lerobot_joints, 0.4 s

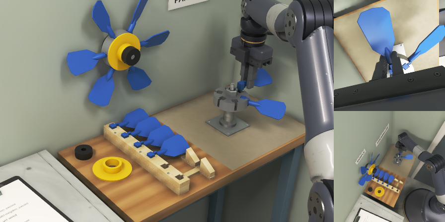R joints 40 53 47 -1 80 60, 516 -391 116, 0 -1 -100, -98 18 0, 13. Torso joints 507. Base. Camera -160 814 831, 53 -67 -52, -76 -64 5
{"j1.pos": 40.4, "j2.pos": 52.7, "j3.pos": 47.0, "j4.pos": -0.6, "j5.pos": 79.8, "j6.pos": 59.9, "grip.pos": 12, "t1.pos": 506.7, "forward.pos": 0.0, "left.pos": 0.0, "turn_left.pos": 0.0}

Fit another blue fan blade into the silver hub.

{"j1.pos": 40.3, "j2.pos": 53.4, "j3.pos": 48.2, "j4.pos": -0.6, "j5.pos": 77.9, "j6.pos": 60.0, "grip.pos": 0, "t1.pos": 506.7, "forward.pos": 0.0, "left.pos": 0.0, "turn_left.pos": 0.0}
